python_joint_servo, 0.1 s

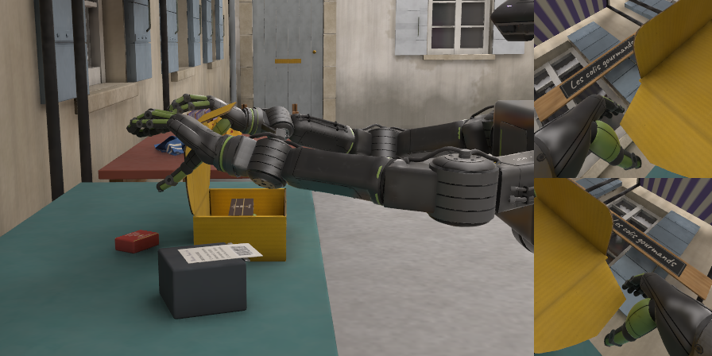R joints 74 40 -58 74 34 -9 25, 751 -203 199, 85 23 -47, 39 32 87, 88, tips 15 -5 125, 21 98 125, 4 98 125, -13 99 122, -27 98 106. L joints 89 41 -86 72 -36 -10 113, 758 183 202, 85 -24 -47, -38 32 -87, 87, tips 15 5 124, 21 -96 127, 4 -98 125, -13 -98 121, -28 -100 105. Torso joints 233. Base. Camera 542 1395 390, 2 -98 -18, -100 -2 -1
right.servo_j([1.284, 0.694, -1.014, 1.287, 0.598, -0.164, 0.440])
right.gripper.move(0.088)
right.move_thumb(0.015, -0.005, 0.125)
right.move_index(0.021, 0.098, 0.125)
right.move_middle(0.004, 0.098, 0.125)
right.move_ring(-0.013, 0.099, 0.122)
right.move_little(-0.027, 0.098, 0.106)
left.servo_j([1.561, 0.709, -1.499, 1.250, -0.621, -0.166, 1.968])
left.gripper.move(0.087)
left.move_thumb(0.015, 0.005, 0.124)
left.move_index(0.021, -0.096, 0.127)
left.move_middle(0.004, -0.098, 0.125)
left.move_ring(-0.013, -0.098, 0.121)
left.move_little(-0.028, -0.100, 0.105)
torso.move(0.233)
base.move(0.000, 0.000, 0.000)

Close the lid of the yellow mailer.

right.servo_j([1.284, 0.686, -1.013, 1.278, 0.595, -0.162, 0.438])
right.move_little(-0.027, 0.099, 0.105)
left.servo_j([1.558, 0.703, -1.497, 1.246, -0.622, -0.168, 1.967])
left.gripper.move(0.086)
left.move_index(0.021, -0.098, 0.126)
